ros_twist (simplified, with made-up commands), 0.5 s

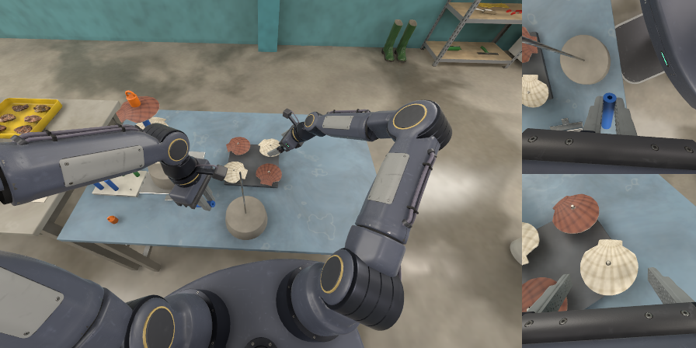R 632 -201 85, 42 46 -79, 74 -67 0, 110. L 331 73 241, -8 -16 -98, -88 48 0, 16. Base. Camera 43 -14 771, 55 -11 -83, -19 -98 0

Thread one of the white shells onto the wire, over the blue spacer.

right_twist: {linear: {x: 0.000, y: 0.000, z: 0.000}, angular: {x: 0.00, y: 0.00, z: 0.00}}
right_gripper: {position: 0.110}
left_twist: {linear: {x: 0.018, y: -0.043, z: 0.151}, angular: {x: -0.61, y: 0.27, z: 0.28}}
left_gripper: {position: 0.011}
cmd_vel: {linear: {x: 0.000, y: 0.000}, angular: {z: 0.000}}
